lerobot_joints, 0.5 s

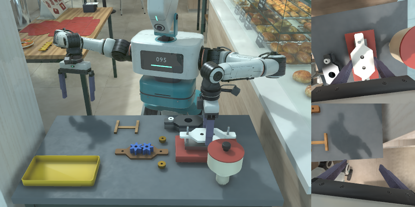R joints 146 80 -121 127 -73 98 -138, 343 -340 94, 14 1 -99, 8 -100 0, 128. L joints 113 52 -98 99 -74 98 -28, 458 273 86, 0 0 -100, 96 26 0, 79. Torso joints 193. Base. Camera 1384 386 788, -81 -27 -52, -31 95 -3
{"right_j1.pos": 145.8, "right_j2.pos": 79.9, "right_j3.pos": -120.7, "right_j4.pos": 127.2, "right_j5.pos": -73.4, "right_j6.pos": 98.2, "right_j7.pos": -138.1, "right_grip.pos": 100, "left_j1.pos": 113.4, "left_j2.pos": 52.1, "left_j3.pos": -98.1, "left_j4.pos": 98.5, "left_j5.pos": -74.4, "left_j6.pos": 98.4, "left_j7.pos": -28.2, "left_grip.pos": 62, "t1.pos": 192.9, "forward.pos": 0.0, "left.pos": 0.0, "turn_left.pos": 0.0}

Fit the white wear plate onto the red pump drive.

{"right_j1.pos": 145.8, "right_j2.pos": 79.9, "right_j3.pos": -120.7, "right_j4.pos": 127.1, "right_j5.pos": -73.4, "right_j6.pos": 98.2, "right_j7.pos": -138.1, "right_grip.pos": 100, "left_j1.pos": 110.3, "left_j2.pos": 53.1, "left_j3.pos": -99.0, "left_j4.pos": 100.5, "left_j5.pos": -76.8, "left_j6.pos": 95.2, "left_j7.pos": -27.6, "left_grip.pos": 53, "t1.pos": 193.0, "forward.pos": -0.1, "left.pos": 0.0, "turn_left.pos": 0.0}
